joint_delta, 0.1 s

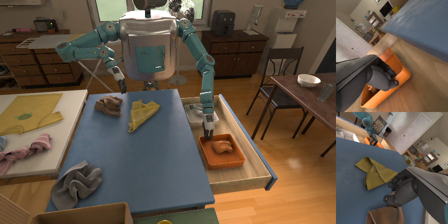R joints 57 69 -58 144 43 -68 52, 416 -201 224, 8 4 -100, 92 38 8, 24, tips 15 27 125, 21 67 125, 4 67 125. L joints 66 22 -65 46 39 -37 31, 706 242 44, 9 0 -100, -100 4 -9, 0, tips 15 -37 125, 22 -52 126, 5 -52 126. Torso joints 251. Base. Camera 1348 -100 785, -76 14 -63, 18 98 1

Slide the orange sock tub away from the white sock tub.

R500500500500500500500499t500500500i500500500m500501500 L500500500501500500500502t500501500i499499500m500499500 B500500500
